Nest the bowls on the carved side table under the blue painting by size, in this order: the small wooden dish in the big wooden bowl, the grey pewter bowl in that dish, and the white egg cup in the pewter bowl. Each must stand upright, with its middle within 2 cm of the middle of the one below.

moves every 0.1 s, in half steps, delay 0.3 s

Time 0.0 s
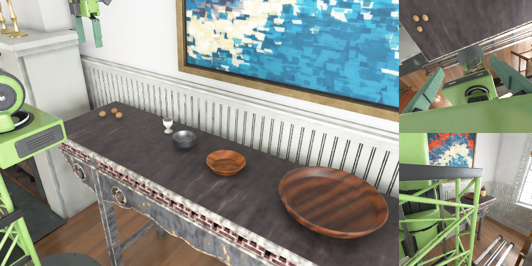C529 R402561524500600499574500432104e352409471

hold
B500502497
B500506489
B500511479
B500517468
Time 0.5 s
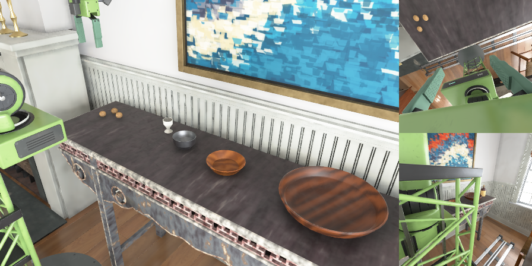C529 R402561524500600499574500432104e352409471

B499524457
B498529447
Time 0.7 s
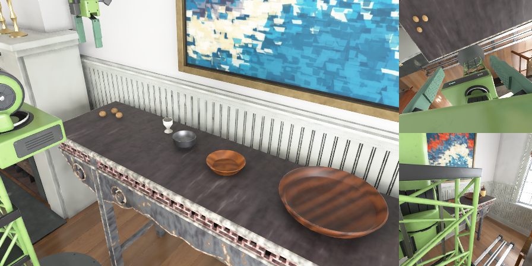C529 R403561524500600500572500431104e352409471

B498534440
B496538433
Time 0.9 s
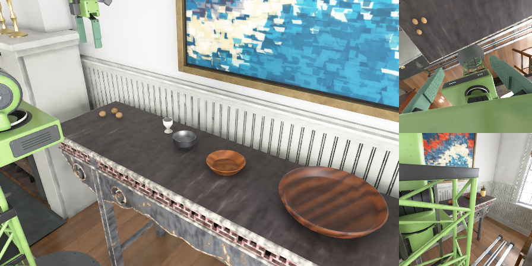C529 R403561522500600500569500427104e350409472

B492541427
B490543423
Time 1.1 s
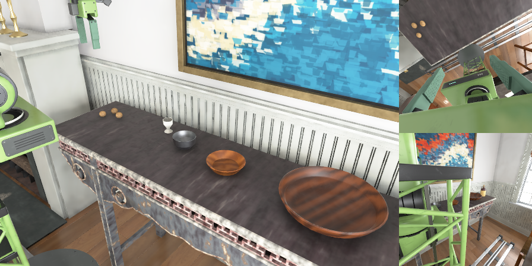C529 R403561520500600500562500422104e346409475

B487545420
B484545419
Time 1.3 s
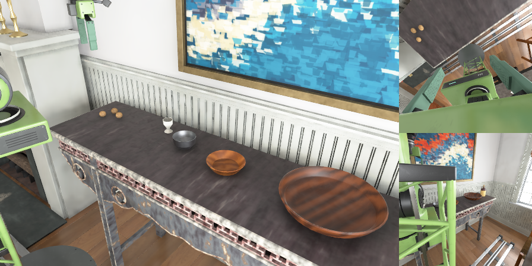C529 R402561517499600500554500416104e342409478

B482543420
B480540422
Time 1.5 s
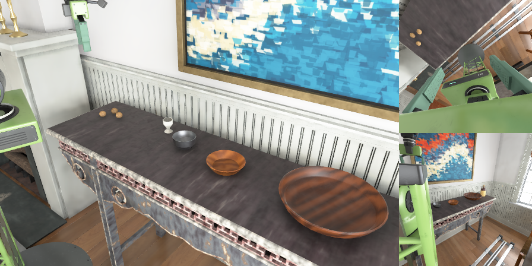C529 R400561513499600500544500410104e336409481

B478537425
B478534429
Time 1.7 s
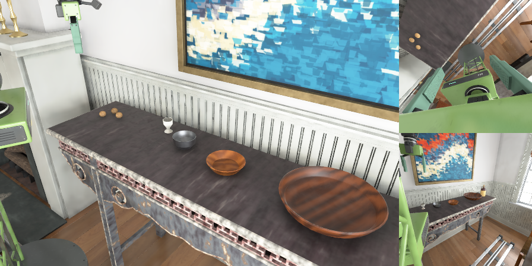C529 R396561508499600500532500405104e329409484

B479529436
B480524444
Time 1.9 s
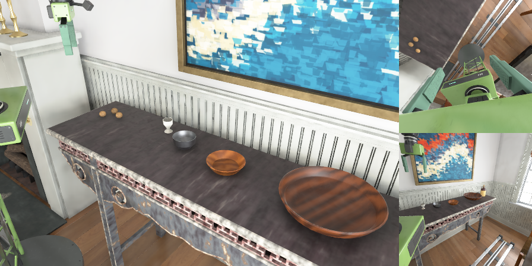C529 R392561502499600500521500402104e322409487

B483519452
B486515462
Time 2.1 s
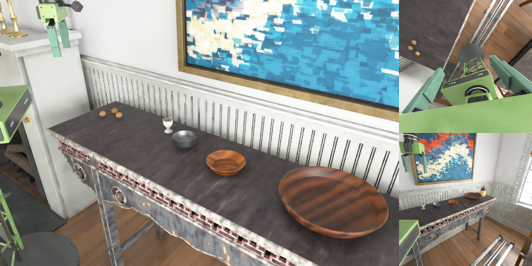C529 R386561497499600500511500401104e315409489

B489510472
B493506483
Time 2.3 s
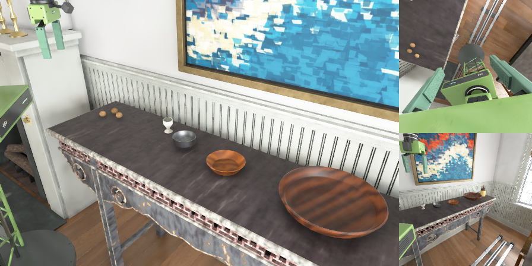C529 R382561493499600500503500400104e310409491

hold
hold
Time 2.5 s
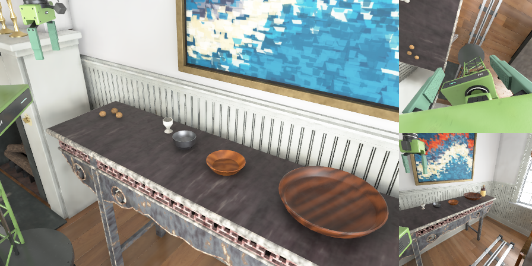C529 R379561490499600500498500400104e306409493

hold
hold
